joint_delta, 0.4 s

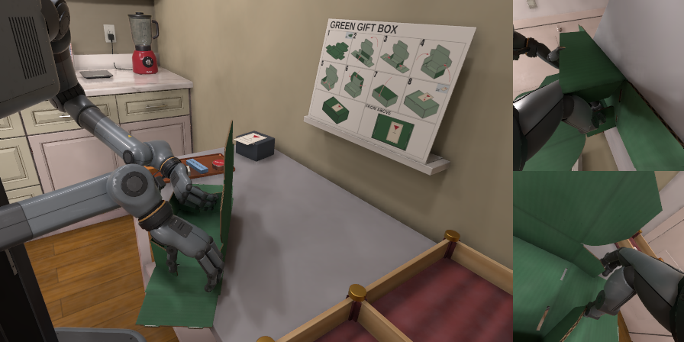R joints -9 13 -39 109 -24 -71 54, 453 -109 50, 0 1 -100, 98 -21 0, 74, tips 17 1 124, 28 94 124, 6 89 124, -16 89 121. L joints -22 38 -33 114 30 -8 -83, 449 167 37, 87 6 -49, -7 100 0, 0, tips 17 -39 122, 24 -53 125, 6 -52 124, -13 -51 121. Torso joints 760. Base. Camera 559 -601 529, 2 89 -45, 100 0 4

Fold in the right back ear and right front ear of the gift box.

R502508483502490488530472t501522501i499486501m500493500r500496500 L500492495482498526488500t504476489i499515493m500507497r500505498 T499
